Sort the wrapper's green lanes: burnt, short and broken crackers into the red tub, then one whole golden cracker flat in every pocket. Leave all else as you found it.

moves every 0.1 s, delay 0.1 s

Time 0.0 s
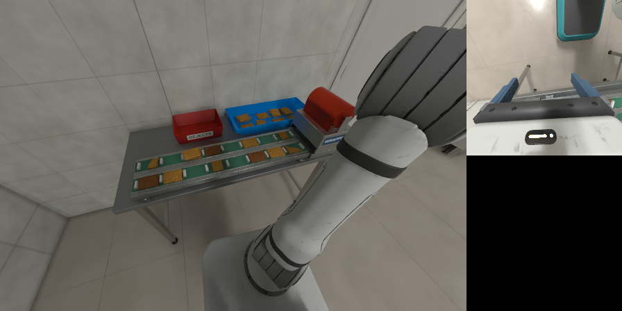C547 R612619347501600500402501478110e552516291 E488548

hold
B500500498
B500500491
B500500481
B500500469
R501500499 B500500457
B500500445
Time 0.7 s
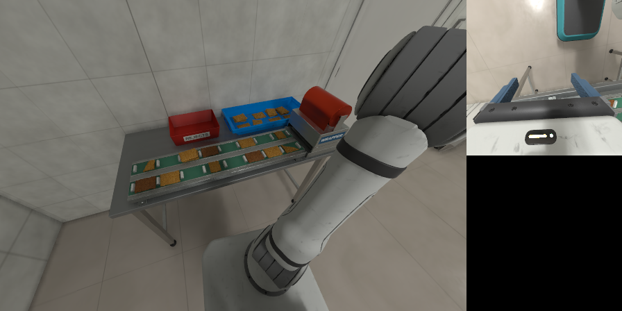C547 R613619347501600500402501478110e553516291 E488548

B501500433
B500500424
B500499414
R500500499 B500499405
R501500499 B502498397
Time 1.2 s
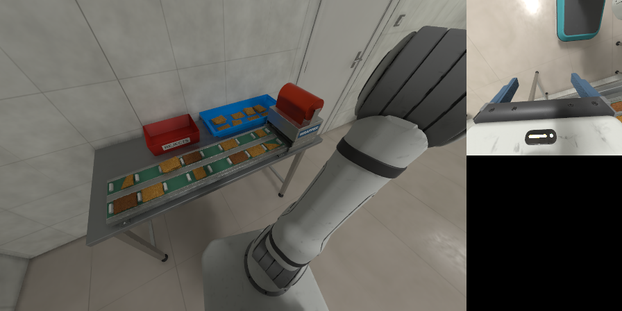C547 R613619347501600501402501478110e553516292 E488548

B501499388
R500500499500501500500 B500499385
B501497381
B502496379
B499500380
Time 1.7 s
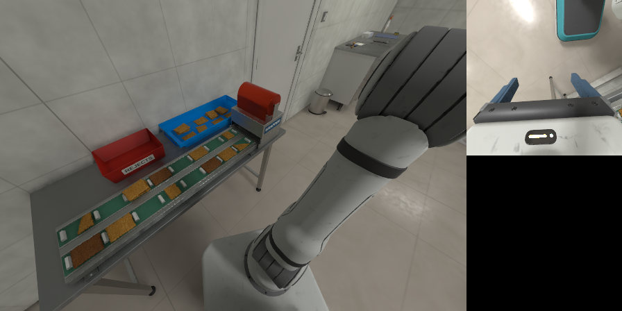C547 R613620346500600500402500479110e552517290 E488548

R498497496 B498499381
B501493389
R504504506 B499496395
B497499399
B501493408
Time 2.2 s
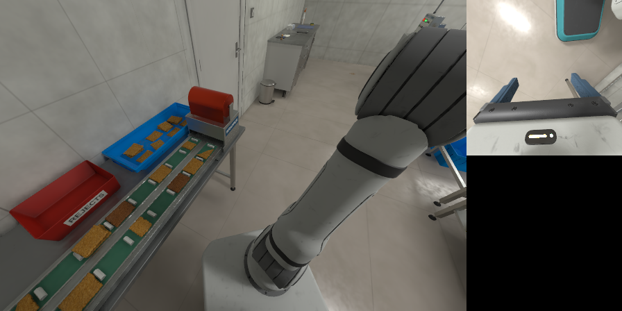C547 R613618347501600501402501479110e554516293 E488548

B500495416
R500501502 B498498423
B500495430
B501494438
B498497450
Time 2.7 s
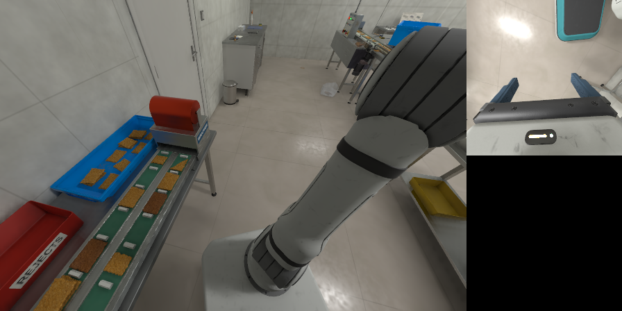C547 R612620346500600500402500479110e552517290 E488548

R496497496 B497496458
R499500500500499500500 B498494470
B498494477
B499495489
R498498499 B503494503
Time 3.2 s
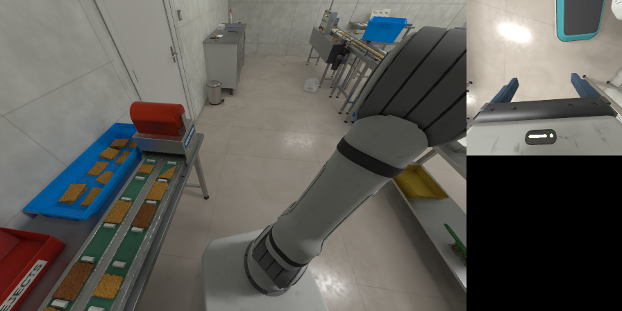C547 R613619347500600500402500478110e553516292 E488548

B509494518
B515495537
R499500501 B521496559
R499500501 B526497579
B531499598
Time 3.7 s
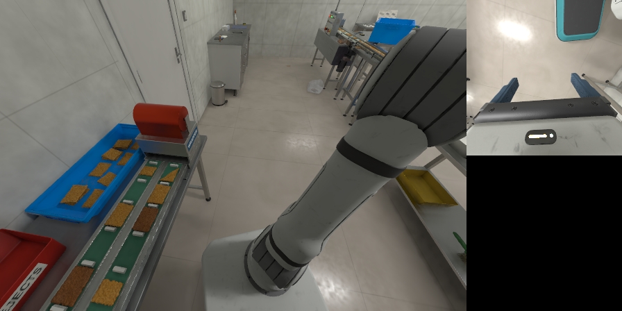C547 R612619347500600500402500479110e552516292 E488548

R498500501 B535500614
R499500501500499500500 B537502625
B539503631
B540504633
B541507635
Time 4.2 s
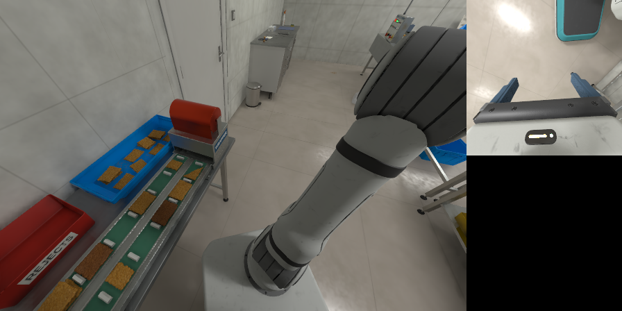C547 R612619347500600500403500478110e554516289 E488548

R499500500 B542510633
B539509623
B535510614
B536515586
R495499502 B531514564
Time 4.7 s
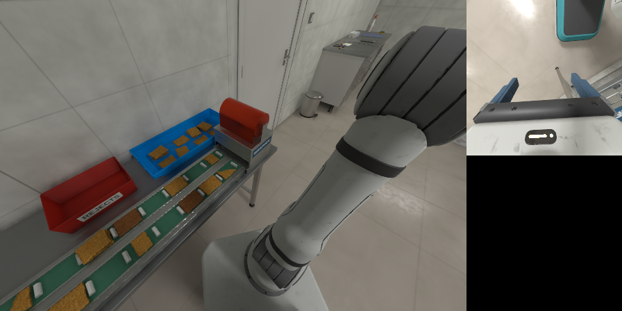C547 R612619348500600500403500478110e553516291 E488548

B523510545
B519514522
R496499501 B512516509
R500500499500501500500 B504515503
hold
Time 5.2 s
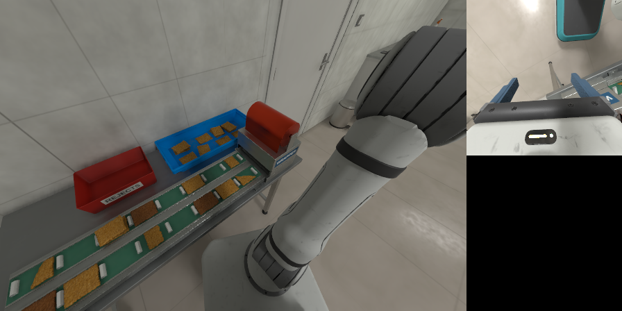C547 R612619347501600500402501478110e553516290 E488548

hold
hold
hold
hold
hold
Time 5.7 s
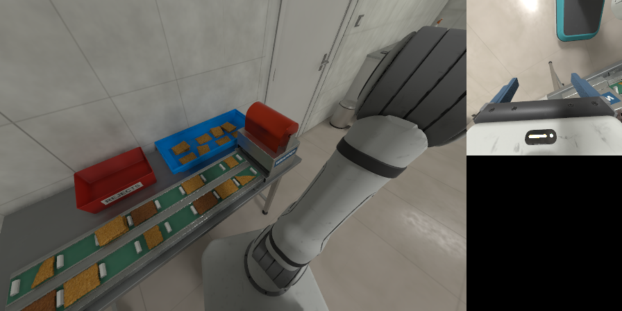C547 R612619347500600500402500479110e552516291 E488548

hold
hold
hold
B500500500
E512499
E538496
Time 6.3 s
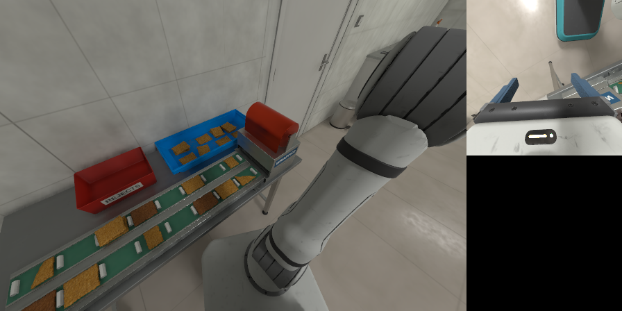C547 R613620346500600500402500479110e553516290 E489548

E572493
E602490
E619489
E618489
E597491
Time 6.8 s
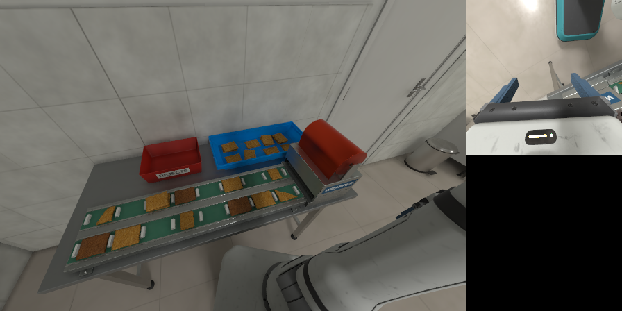C544 R655620279500600500404500528110e576517259 E517545

E563494
hold
hold
hold
hold
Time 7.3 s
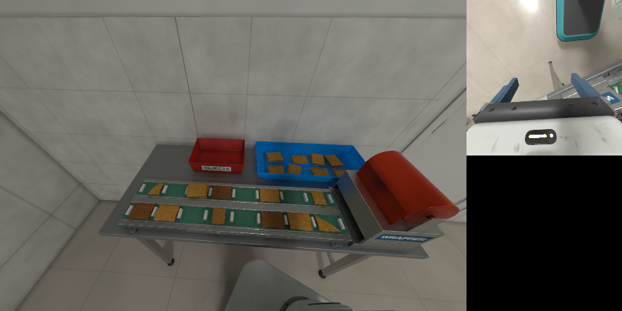C543 R662621244500600500413500548110e580518242 E529544

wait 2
R494501504500501500472
R486502509
R475503517500504500500
R466505523500508500500
R460506528500511500500
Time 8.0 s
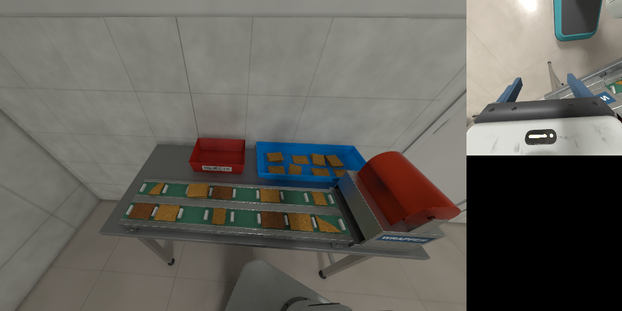C543 R656622248500600500414500551089e576517243 E529544

R457506529500512500500
R455507530500512500500
R455507530500512500500
R455507530500513501500
R455507530501513501500
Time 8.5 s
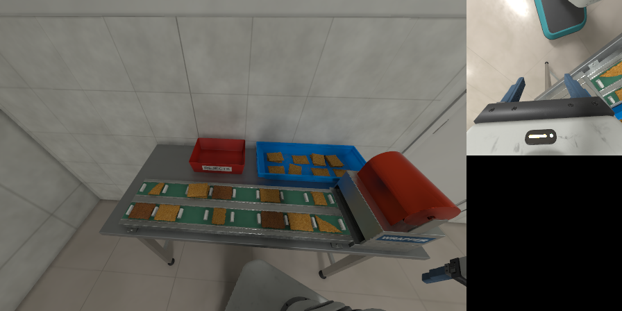C543 R631626265501600499428501570082e557514243 E529544

R455507531501512501500
R455507531500512500500
R456507531500513500500
R456507530501513501500
R455506530501512501500
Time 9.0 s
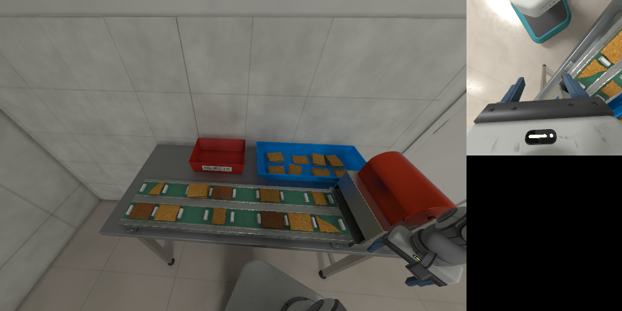C543 R607630281501600499447501585082e547514238 E529544

R455507531501512501500
R455507531501513500500
R456507531500513501500
R456507531500512501500
R456507532501512501500
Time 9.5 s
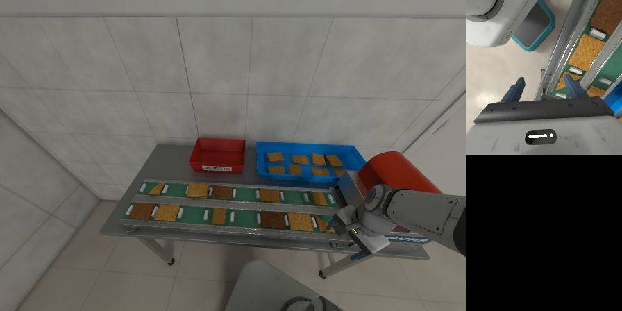C543 R583634297501600499468501595082e550514237 E529544

R455507532501512501500
R455507532501513501500
R455509532501513501500
R456511531501512501500
R459514529501512501500
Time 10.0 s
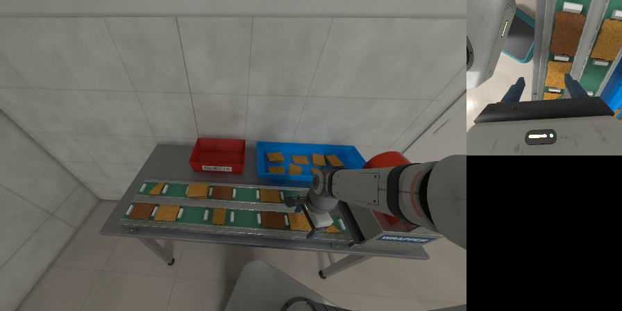C543 R561638311501600500488500599082e552514246 E529544

R463518526500511501500
R472522520500509501500
R482524514500506500500
R491520507501503500500
R497514503501501501500
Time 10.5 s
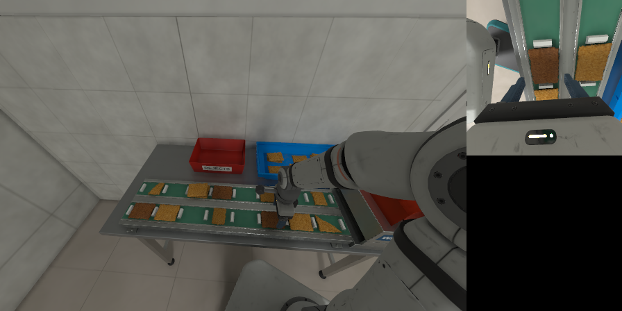C543 R545648322501600499505501600082e550517265 E529544

R500507500
hold
hold
hold
hold
R498503499
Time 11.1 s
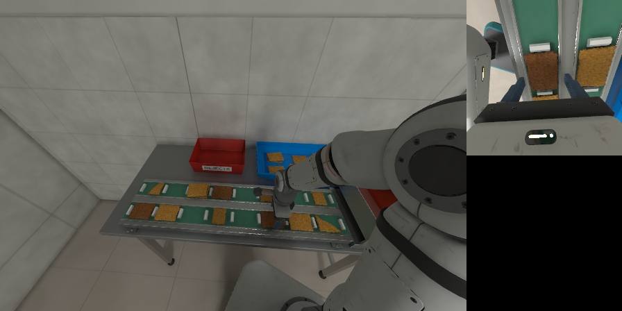C543 R544651323500600500506500600082e549518269 E529544

R496506498
R496510498
R498512499500500500497
R499510499
R499507500
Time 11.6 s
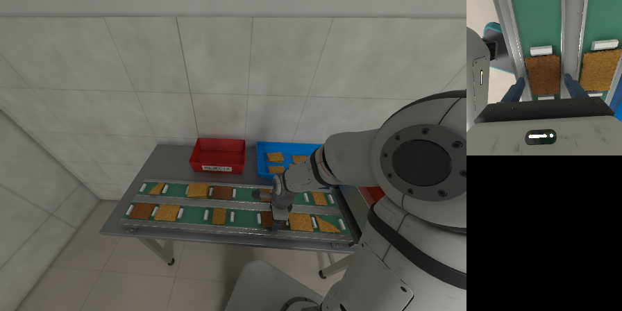C543 R542655323500600500506500600081e548519272 E529544

R500503500500500500497
R500501500
R500500500500500500497
hold
R500500500500500500497
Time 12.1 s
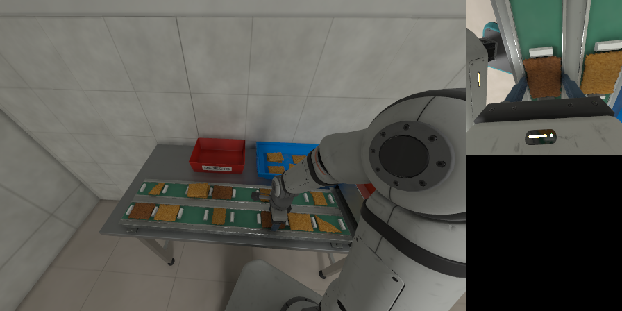C543 R542657323500600500506500600073e548519274 E529544

hold
R500499500500500500497
hold
R500498500
R500492500
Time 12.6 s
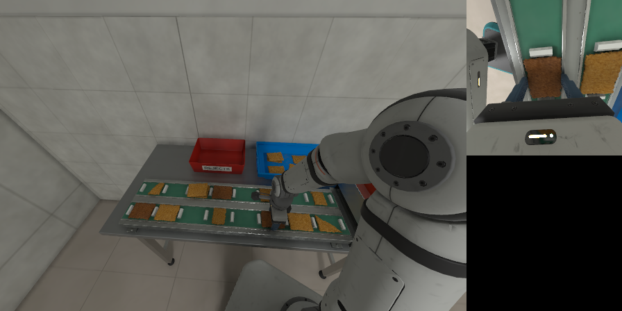C543 R542657322500600500506500600069e548519274 E529544

R499485503
R493479515
R486477530
R481482542
R478488548
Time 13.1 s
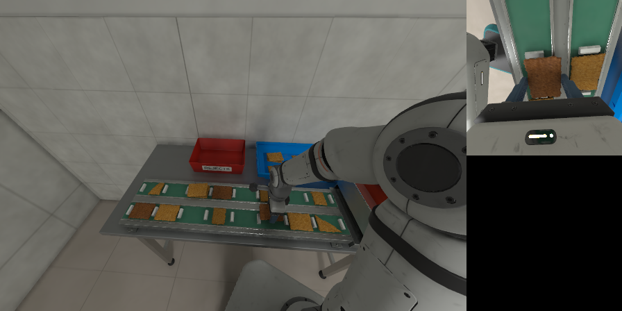C543 R538648331500600500506500600069e547519273 E529544

R477491551
R477493551
R477494551
R476494551
R476494551
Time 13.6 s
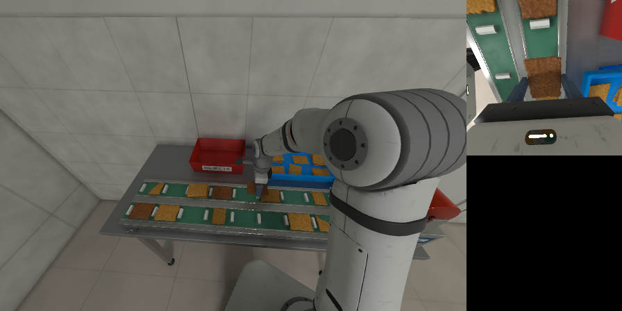C543 R526643358500600499506501600069e541527290 E529544

R477494551
R477494551
R476494551
R476494551
R477495550
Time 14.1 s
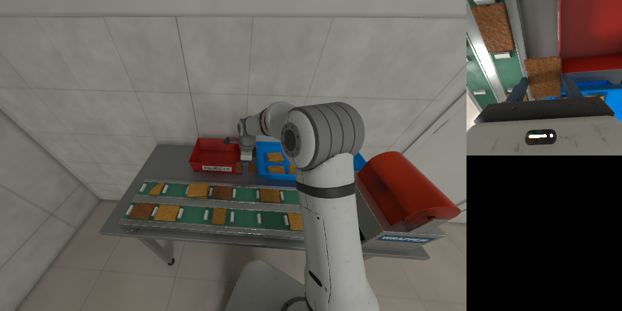C543 R513640385500600499506501600069e534541307 E529544

R478496549
R479497547
R481499540
R485501532
R491504521
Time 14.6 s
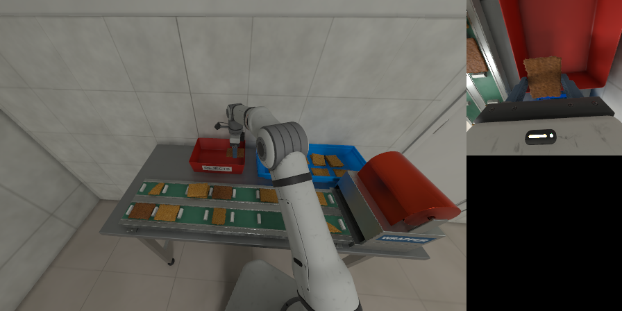C543 R502639408500600499506501600069e527561323 E529544

R495506512
R498504505
hold
hold
hold
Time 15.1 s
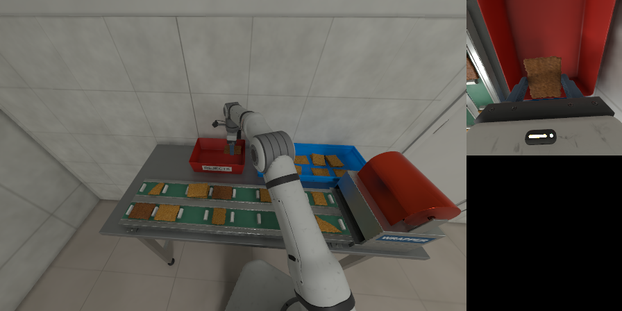C543 R500640413500600500506500600069e526566326 E529544

hold
R500506500
R500514500
R500523500
R500529501
R500531501
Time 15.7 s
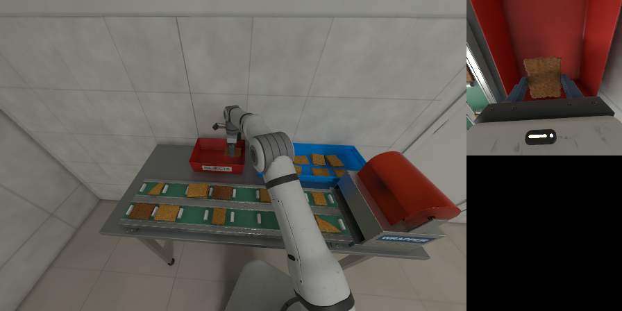C543 R500647413500600500506500600069e526569327 E529544

R500529501
R500525500
R500521499
R500517499
R500514499
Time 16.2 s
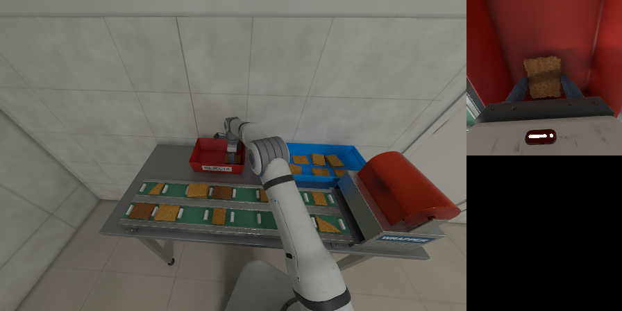C543 R500661413500600500506500600069e525574329 E529544

R500510500
R500506500500500500513
R500503500
hold
hold
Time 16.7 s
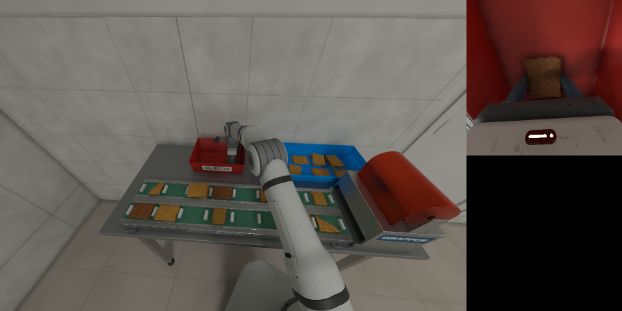C543 R499665413500600500506500600076e525575330 E529544

hold
hold
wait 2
R500493500
R500484500
R500471500
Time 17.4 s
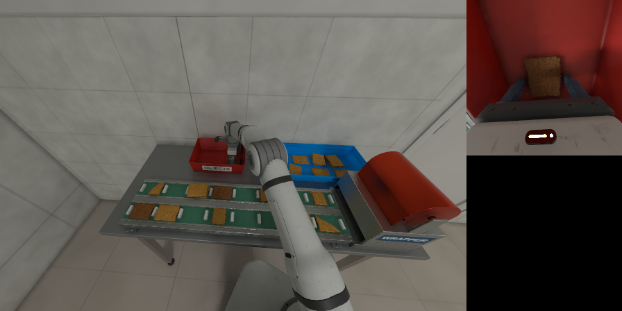C543 R500663413500600500506500600082e525574329 E529544

R500460499
R500453496
R498450492
R495456480
R493465468
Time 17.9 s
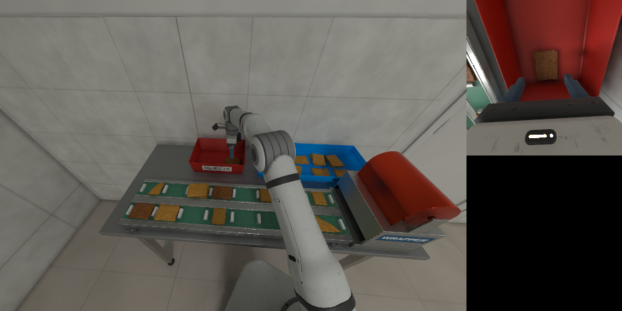C543 R499641411499600500506500600082e526565325 E529544

R491481457
R490496451
R490509450
R490514450
R490517451
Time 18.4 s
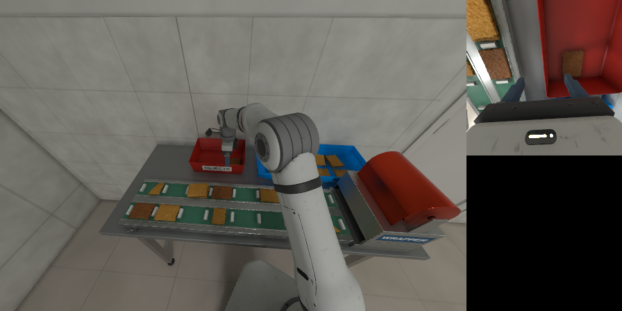C543 R494638385500600500506500600082e526542306 E529544

R490517451
R491516453
R492514457
R493512464
R494510471
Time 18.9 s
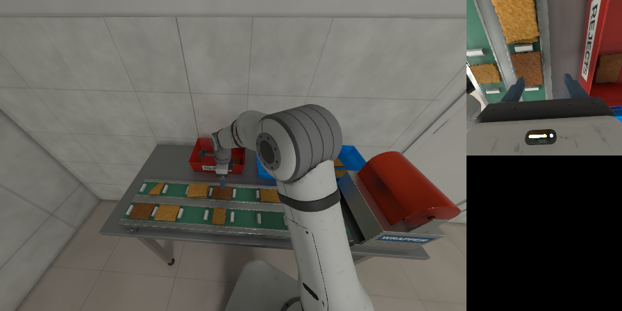C543 R489647361500600500506500600082e524533295 E529544

R496507480
R497504487
R499502494
R500501498
hold
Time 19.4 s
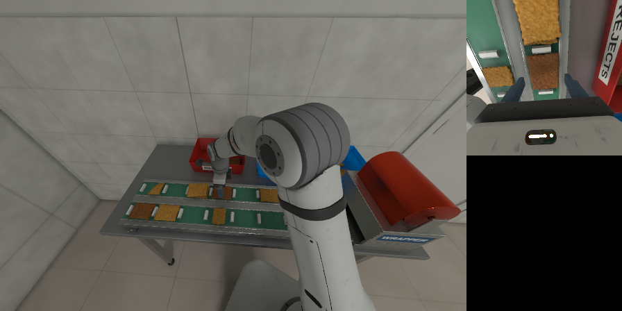C543 R488649355500600500506500600082e524532292 E529544

hold
hold
R499505500
R499510500
R499515499
R500516499500500500497
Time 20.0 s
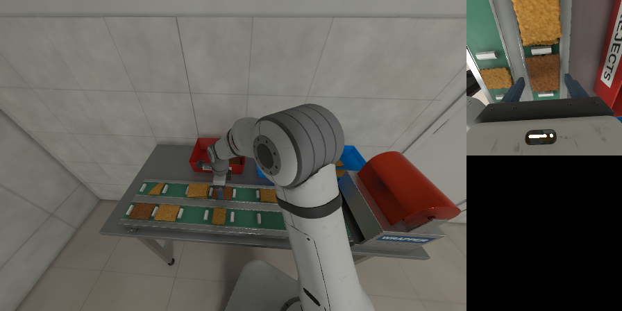C543 R488653355500600500506500600082e522534294 E529544

R500513500
R500509500
R500504500501500500497
hold
R500500500500500500497
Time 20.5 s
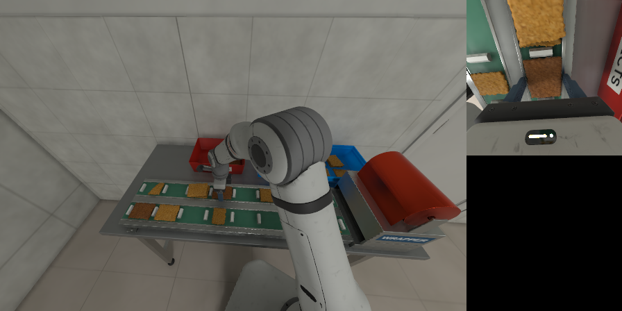C543 R488657355500600500506500600076e521535295 E529544

hold
R500500500500500500497
hold
R500499500500500500497
R500500500
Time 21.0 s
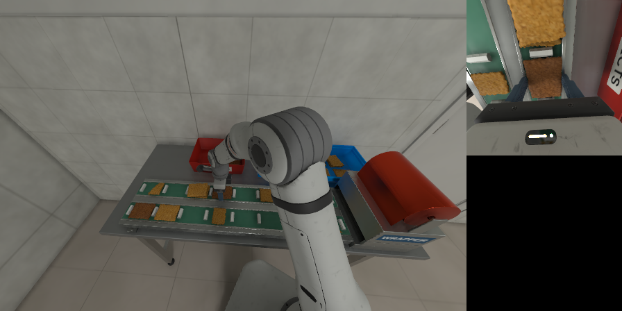C543 R488657355500600500506500600069e521535295 E529544

R500499500
R500492500
R500482501
R501469505
R503461513
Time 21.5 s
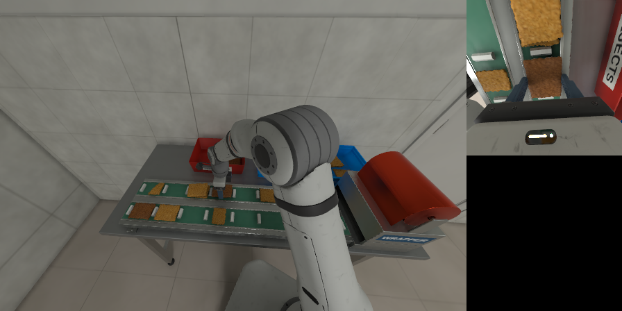C543 R488650356500600500506500600069e523533293 E529544

R506467530
R509479545
R511492554
R511497556
R511500556
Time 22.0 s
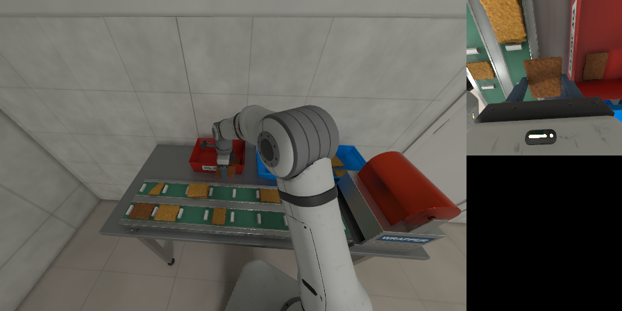C543 R492640375500600500506500600069e525536299 E529544

R511501555
R511501554
R511501551
R509501544
R507501535
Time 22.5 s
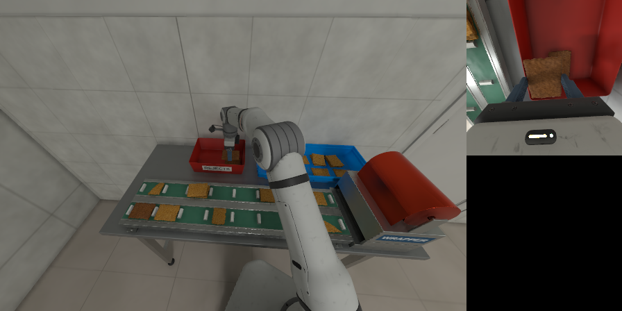C543 R498640405500600500506500600069e526558320 E529544

R505500524
R503500516
R501499508
hold
R500499500
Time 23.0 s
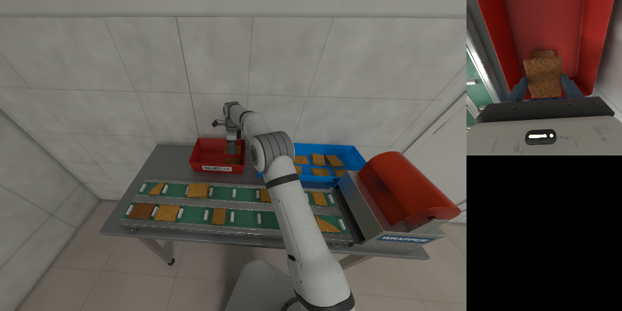C543 R499640413500600500506500600069e526566326 E529544

hold
hold
R500508500
R500517500
R500527500
R500532499
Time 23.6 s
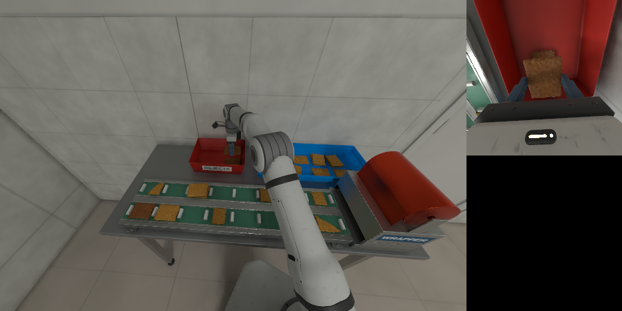C543 R499645414500600500506500600069e526568327 E529544

R500531499
R500527500
R500523500
R500518500
R500512500
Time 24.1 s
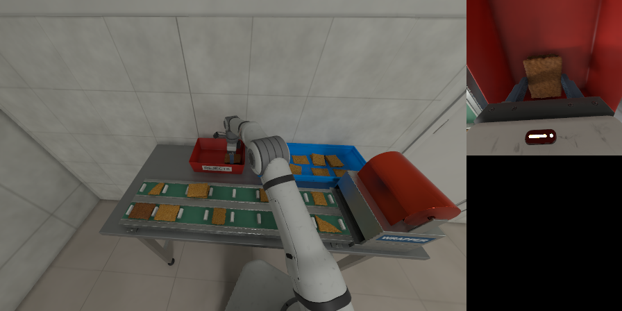C543 R499660413500600500506500600069e525573329 E529544

R500508499500500500513
R500504500
hold
hold
hold
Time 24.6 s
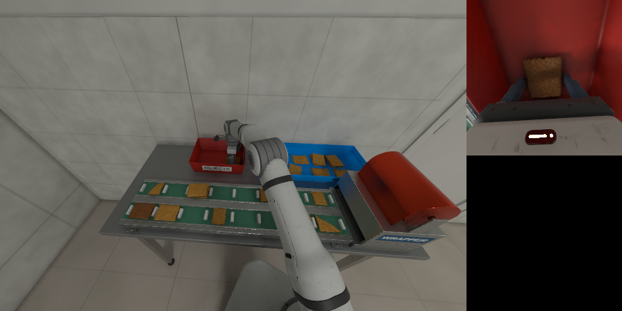C543 R499663414500600500506500600082e525574329 E529544

hold
R500491499
R500481499
R498466498
R495457496
R486452489
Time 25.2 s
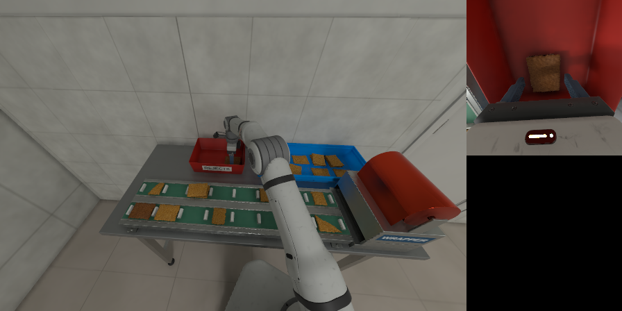C543 R499655413500600500506500600082e525570328 E529544

R477456481
R467468472
R461483467
R457495464
R456502463
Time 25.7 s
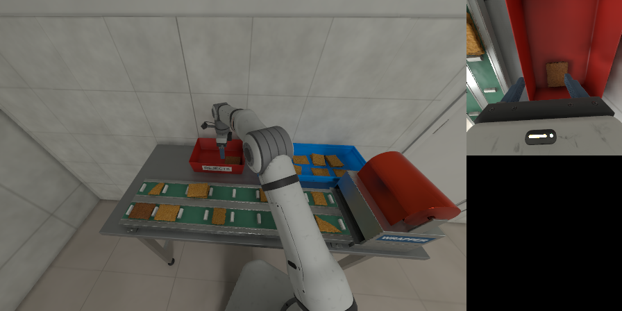C543 R486636402500600500506500600082e520557318 E529544

R456506463
R456507463
R457507463
R457507463
R456507463
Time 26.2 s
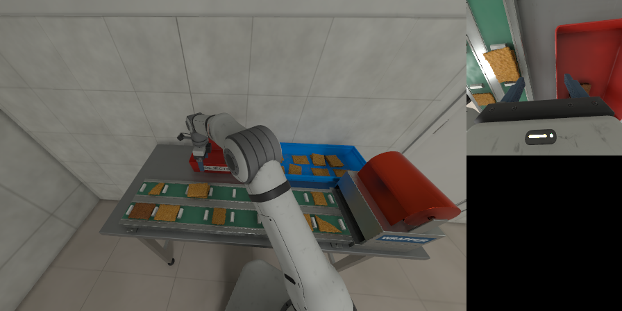C543 R460639380500600500506500600082e508551306 E529544

R456507464
R457507463
R457507463
R456507464500500500500
R456507464
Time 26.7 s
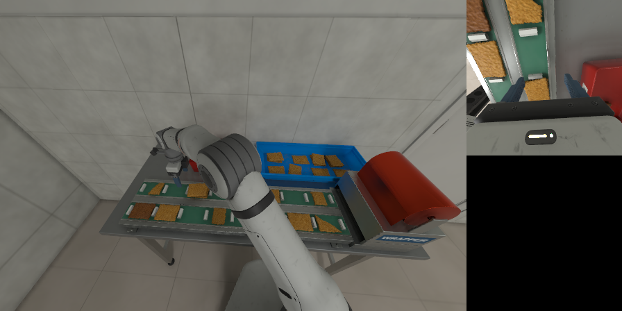C543 R439643362500600500506500600082e498551299 E529544

R456507463
R457507463
R458507465
R460507467
R465505471
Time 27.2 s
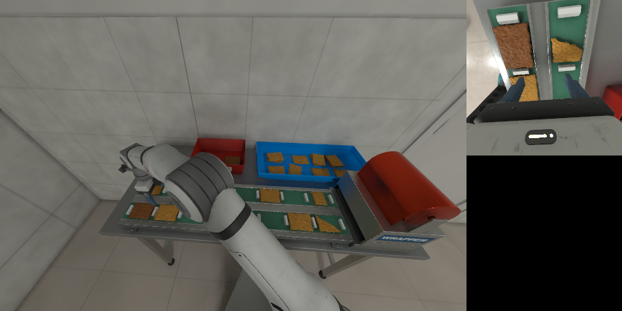C543 R414647341500600500506500600082e484558289 E529544

R472504476
R481503484
R488502490
R494501495
hold
